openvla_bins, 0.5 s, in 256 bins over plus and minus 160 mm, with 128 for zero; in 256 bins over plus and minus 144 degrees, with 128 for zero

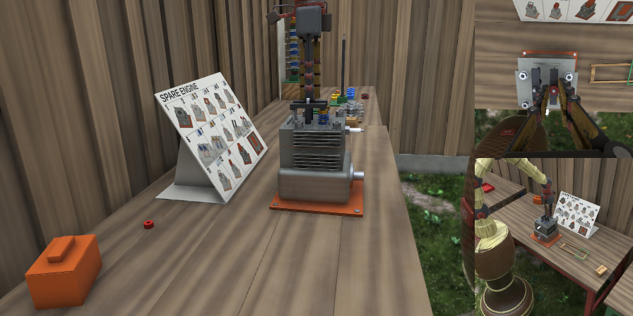R 167 -155 823, 7 94 32, 24 -33 91, 18. Base. Camera 381, -7 -94 -33

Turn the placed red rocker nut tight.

128 128 128 128 128 128 65 128 128 128
